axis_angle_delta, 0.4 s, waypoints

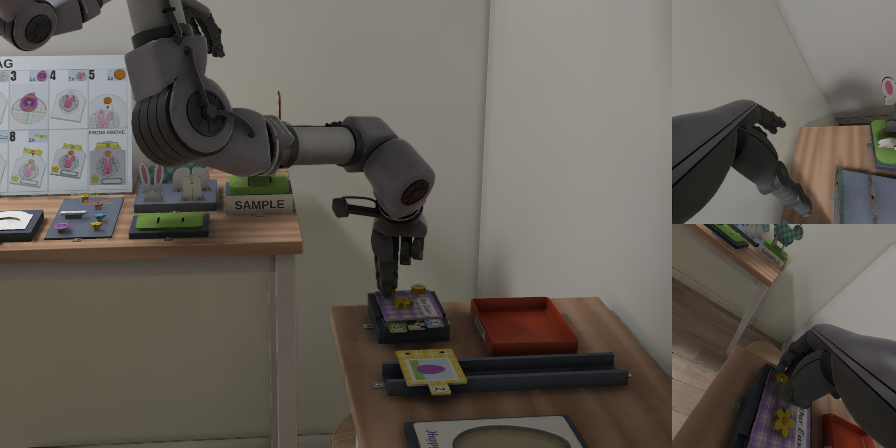R 381 -328 49, 0 -1 -100, 71 71 0, 12, tips 15 35 124, 22 61 125, 5 62 125, -12 43 55, -28 40 51. L 592 424 282, 0 0 -100, -100 0 0, 96, tips 15 12 123, 26 -105 124, 5 -106 125, -16 -106 122, -40 -102 103. Base. Camera -656 -1325 609, 65 69 -31, 73 -68 0

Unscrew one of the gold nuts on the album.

right position: 0.1 -0.3 0.1; rotation: 0.01 0.00 1.00 46.4; gripper: 0.0; thumb: 0.2 1.6 -0.6; index: -0.1 -1.0 -0.3; middle: 0.0 -0.9 -0.4; ring: 0.0 0.0 0.0; little: 0.0 0.0 0.0
left position: 0.0 0.0 0.0
base: 0.0 0.0 0.0
